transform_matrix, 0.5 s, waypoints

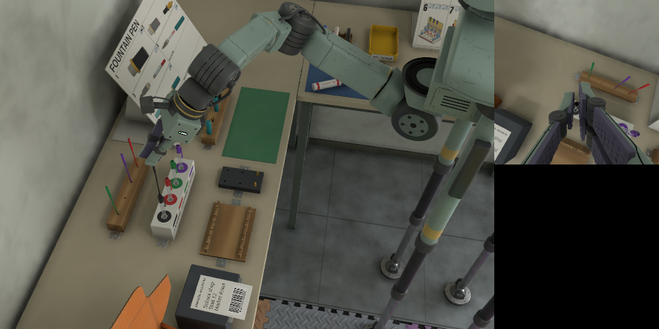R 708 410 1059, 47 30 -83, 55 -83 1, 5. Camera 273 958 1865, 24 -58 -78, -93 -38 0
matrix: 0.689 0.553 0.468 0.708 0.464 -0.833 0.301 0.410 0.557 0.009 -0.831 1.059; gripper: 0.005

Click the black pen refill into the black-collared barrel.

matrix: 0.689 0.553 0.468 0.708 0.463 -0.833 0.302 0.410 0.557 0.009 -0.831 0.980; gripper: 0.007
